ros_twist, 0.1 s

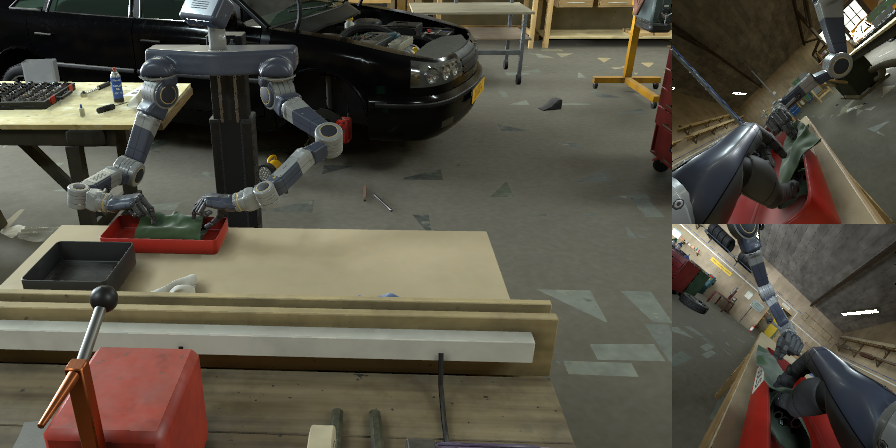R 485 -156 867, 4 65 -76, 1 76 65, 0, tips 16 37 126, 23 52 126, 9 51 127, -10 42 57, -22 41 51. L 493 6 873, 4 -61 -79, 7 79 -61, 21, tips 15 -21 125, 15 -73 125, 7 -43 74, -10 -40 66, -21 -39 60. Base. Camera 2356 537 1744, -90 -5 -43, -5 100 -1

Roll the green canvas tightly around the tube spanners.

right_twist: {linear: {x: 0.000, y: 0.000, z: 0.000}, angular: {x: 0.00, y: 0.00, z: 0.00}}
right_gripper: {position: 0.000}
right_thumb: {thumb_x: 0.000, thumb_y: 0.000, thumb_z: 0.000}
right_index: {index_x: 0.000, index_y: 0.000, index_z: 0.000}
right_middle: {middle_x: 0.000, middle_y: 0.000, middle_z: 0.000}
right_ring: {ring_x: 0.000, ring_y: 0.000, ring_z: 0.000}
right_little: {little_x: 0.000, little_y: 0.000, little_z: 0.000}
left_twist: {linear: {x: 0.004, y: -0.006, z: -0.005}, angular: {x: -0.01, y: 0.03, z: 0.00}}
left_gripper: {position: 0.022}
left_thumb: {thumb_x: 0.000, thumb_y: 0.000, thumb_z: 0.000}
left_index: {index_x: 0.000, index_y: 0.000, index_z: 0.000}
left_middle: {middle_x: 0.000, middle_y: 0.000, middle_z: 0.000}
left_ring: {ring_x: 0.000, ring_y: 0.000, ring_z: 0.000}
left_little: {little_x: 0.000, little_y: 0.000, little_z: 0.000}
cmd_vel: {linear: {x: 0.000, y: 0.000}, angular: {z: 0.00}}
